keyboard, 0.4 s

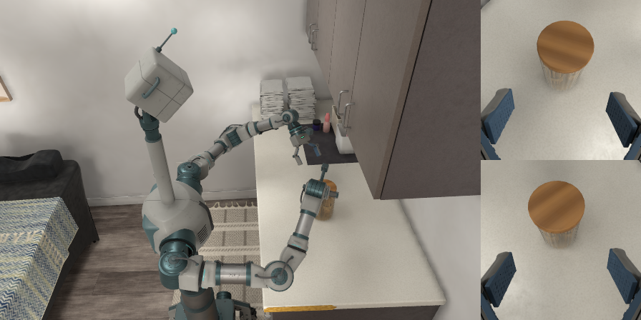R 262 1047 1035, 27 71 65, 93 0 -38, 96. L 244 1049 1241, 37 71 -60, -85 1 -52, 96. Base. Camera 1299, -4 64 77, 100 7 0

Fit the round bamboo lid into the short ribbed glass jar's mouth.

R> r1 s1 L> d1 s2
